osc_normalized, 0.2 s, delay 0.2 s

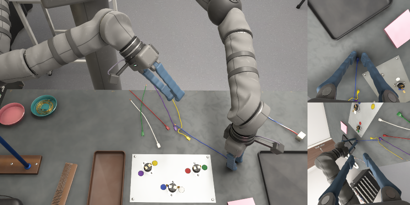R 535 156 188, 53 52 -67, -63 -27 -72, 30. L 718 302 15, 12 7 -99, 53 -85 0, 17. Camera 950 -39 805, -54 17 -82, 30 95 0

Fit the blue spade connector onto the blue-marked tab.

[0.000, 0.000, 0.000, 0.000, 0.000, 0.000, 0.51, -0.007, -0.001, -0.002, 0.000, 0.000, 0.000, 1.00]
